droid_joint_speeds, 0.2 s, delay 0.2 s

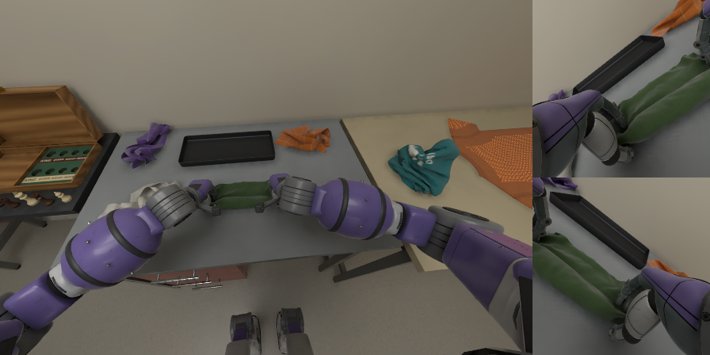R joints 56 36 -70 118 10 -80 70, 421 -64 821, 0 0 -100, 100 7 0, 34, tips 15 22 124, 24 71 125, 6 71 125, -10 40 66. L joints 36 43 -45 122 11 -75 54, 420 151 821, 0 0 -100, -100 3 0, 33, tips 15 -23 125, 24 -71 125, 7 -71 125, -10 -40 66. Torso joints 465. Base. Head -5 55. Camera 142 -6 1342, 57 -5 -82, -9 -100 0

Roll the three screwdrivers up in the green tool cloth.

[0.12, 0.14, 0.11, 0.26, 0.22, -0.07, -0.19, 0.64, 0.000, 0.000, 0.000, 0.000, 0.000, 0.000, 0.000, 0.000, 0.000, 0.000, 0.000, 0.000, 0.12, 0.17, 0.12, 0.23, 0.34, -0.11, -0.17, 0.66, 0.000, 0.000, 0.000, 0.000, 0.000, 0.000, 0.000, 0.000, 0.000, 0.000, 0.000, 0.000, 0.000, 0.000, 0.000, 0.00, 0.00, 0.00]
